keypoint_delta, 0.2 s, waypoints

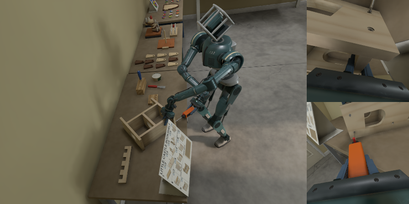R 78 1352 1258, -73 44 -53, -59 -1 81, 42. L -135 1281 1103, -40 87 -30, 59 0 -81, 18. Base. Camera 1386, -12 68 72, 99 17 0

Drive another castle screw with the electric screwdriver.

R495500498495500506506501490 L505502502488500514508500487 B500500500
